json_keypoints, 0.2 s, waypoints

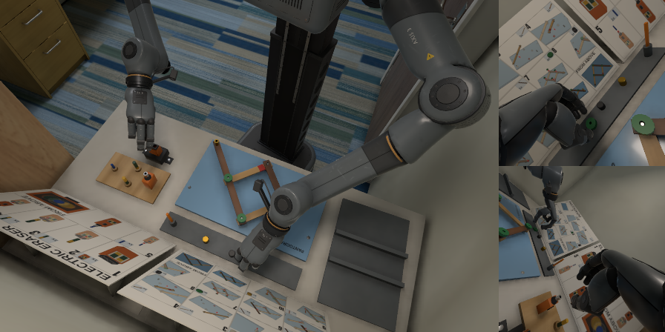R 534 -111 990, 46 11 -88, 58 72 39, 30, tips 17 23 123, 26 70 124, 6 70 124, -13 40 67. L 583 277 877, -1 0 -100, -100 8 1, 30, tips 17 -24 124, 26 -69 124, 6 -70 125, -13 -40 67. Base. Camera 748 364 1696, -40 -26 -88, -58 81 3
{"right": {"points": [478.6, -124.0, 1095.7, 519.7, -129.1, 980.3, 548.7, -93.2, 1000.0], "thumb": [17.0, 23.4, 123.2], "index": [25.6, 69.9, 124.4], "middle": [5.6, 70.3, 124.1], "ring": [-13.1, 40.1, 67.1]}, "left": {"points": [584.2, 277.4, 997.4, 558.3, 279.2, 877.6, 607.7, 275.0, 877.1], "thumb": [17.1, -23.5, 123.6], "index": [25.6, -69.2, 124.4], "middle": [5.6, -70.0, 125.1], "ring": [-13.1, -40.0, 66.6]}, "base": [0.0, 0.0, 0.000]}

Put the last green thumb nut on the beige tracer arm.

{"right": {"points": [478.2, -124.8, 1095.6, 519.3, -129.2, 980.1, 548.6, -93.2, 1000.2], "thumb": [17.1, 22.9, 123.3], "index": [25.6, 70.2, 124.4], "middle": [5.6, 70.5, 124.2], "ring": [-13.1, 40.4, 66.6]}, "left": {"points": [589.1, 274.7, 985.1, 563.2, 276.7, 865.3, 612.6, 272.3, 864.8], "thumb": [17.8, -22.2, 123.6], "index": [25.0, -68.9, 124.4], "middle": [5.6, -70.0, 125.0], "ring": [-13.2, -40.0, 66.7]}, "base": [0.0, 0.0, -0.001]}
